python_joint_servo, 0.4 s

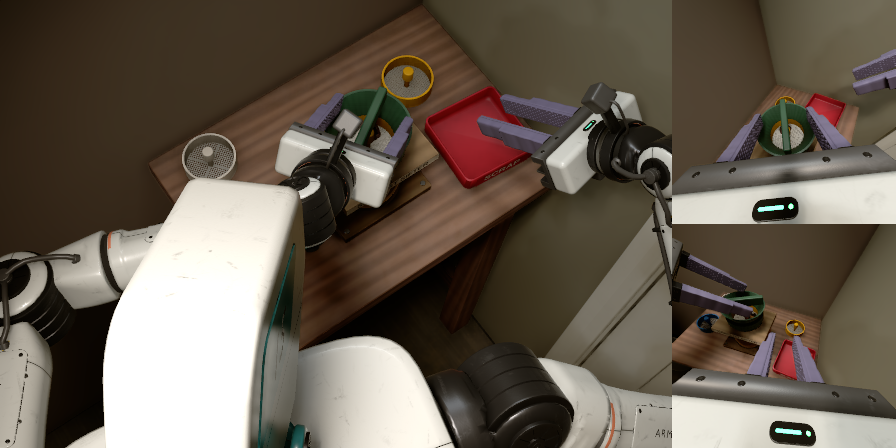R joints -30 49 57 125 -91 74 -22, 407 -429 1024, 74 32 -59, 40 -92 0, 33. L joints 75 -11 -84 89 -152 67 62, 472 -282 1008, 61 -56 -56, -68 -73 0, 82. Torso joints 366. Base. Camera -73 -21 2045, 37 -15 -92, -36 -93 0
right.servo_j([-0.530, 0.854, 1.000, 2.175, -1.582, 1.284, -0.386])
right.gripper.move(0.033)
left.servo_j([1.314, -0.198, -1.470, 1.553, -2.661, 1.177, 1.084])
left.gripper.move(0.082)
torso.move(0.366)
base.move(0.000, 0.000, 0.000)

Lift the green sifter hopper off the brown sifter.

right.servo_j([-0.530, 0.856, 0.999, 2.175, -1.582, 1.284, -0.385])
left.servo_j([1.486, -0.174, -1.601, 1.508, -2.522, 1.029, 1.181])
left.gripper.move(0.096)
